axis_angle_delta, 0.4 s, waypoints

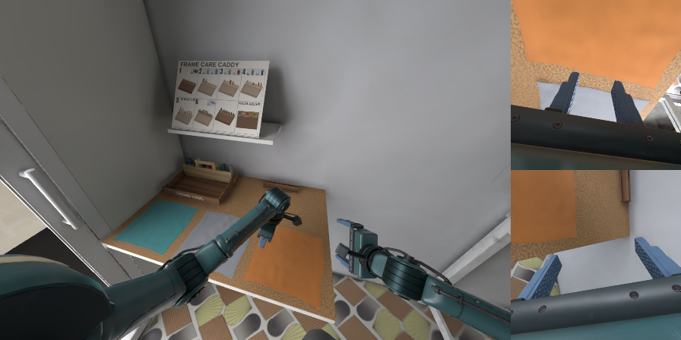R 518 -130 145, 74 35 -58, 58 13 81, 103. L 496 117 73, 2 18 -98, -100 3 -1, 46. Base. Head 18 33. Camera 114 27 629, 80 26 -55, 31 -95 0

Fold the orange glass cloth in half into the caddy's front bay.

right position: -1.2 2.4 -3.4; rotation: -0.10 0.97 -0.24 26.0; gripper: 5.5
left position: 0.0 0.0 0.0; gripper: 5.5
